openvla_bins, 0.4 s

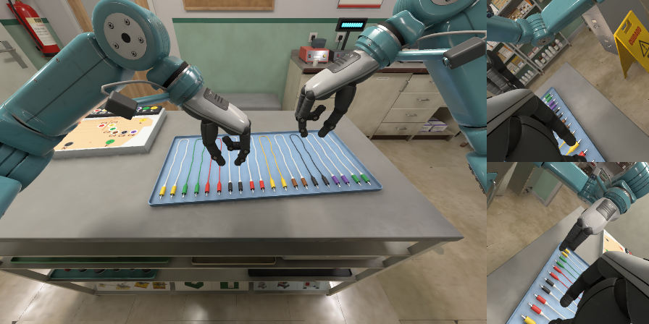R 143 -63 331, 0 73 68, -100 0 0, 10, tips 15 28 125, 15 64 125, 6 44 74. L -27 -4 326, 1 73 68, -100 0 1, 7, tips 15 -31 125, 15 -63 125, 6 -44 74. Base. Head 0 43. Camera 388, 0 -73 -68

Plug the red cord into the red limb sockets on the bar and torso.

128 128 128 128 128 128 28 128 128 128 128 128 128 128 128 128 128 128 128 128 128 128 20 128 128 128 128 128 128 128 128 128 143 164 144 128 128
